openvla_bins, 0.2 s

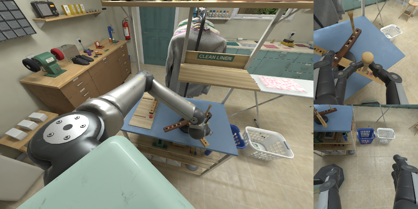R 596 498 119, 22 5 97, 97 7 -23, 126, tips 0 -75 145, 23 74 147, 0 74 147, -23 74 147. L 312 149 682, 54 11 84, 67 55 -50, 8, tips 0 15 144, 23 -80 145, 0 -11 146, -23 -78 145. Base. Head 42 46. Camera 1615, 0 -70 -72

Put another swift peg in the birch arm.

128 128 128 128 128 128 255 128 128 128 128 128 128 128 128 128 128 128 128 129 136 128 128 128 128 0 128 128 128 128 128 128 128 128 128 128 128 128 128 128 128 128 128
